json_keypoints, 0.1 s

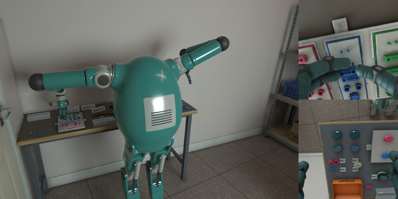R 251 -422 221, 0 -1 -100, 0 100 -1, 126, tips 0 -75 146, 12 74 147, -12 74 147. L 350 462 39, 1 -4 -100, 97 -26 2, 15, tips 0 20 130, 12 -5 129, -12 -20 131. Base. Camera -1089 453 722, 85 -37 -38, -40 -92 1
{"right": {"points": [250.9, -421.2, 340.5, 251.0, -495.3, 221.2, 251.1, -349.2, 219.9], "thumb": [0.0, -74.9, 145.6], "index": [11.5, 73.7, 146.7], "middle": [-11.5, 73.7, 146.7]}, "left": {"points": [349.1, 466.7, 159.1, 366.9, 457.6, 39.5, 333.1, 466.6, 38.9], "thumb": [0.0, 19.9, 129.7], "index": [11.5, -4.7, 129.5], "middle": [-11.5, -19.6, 131.3]}, "base": [0.0, 0.0, 0.000]}

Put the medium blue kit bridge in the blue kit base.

{"right": {"points": [250.8, -421.1, 340.6, 250.9, -495.3, 221.2, 251.1, -349.2, 219.9], "index": [11.5, 73.6, 146.8], "middle": [-11.5, 73.6, 146.8]}, "left": {"points": [349.5, 463.7, 150.0, 359.7, 456.2, 30.2, 340.6, 462.3, 29.9], "thumb": [0.0, 17.1, 128.3], "index": [11.5, -5.5, 129.5], "middle": [-11.5, -14.9, 129.7]}}
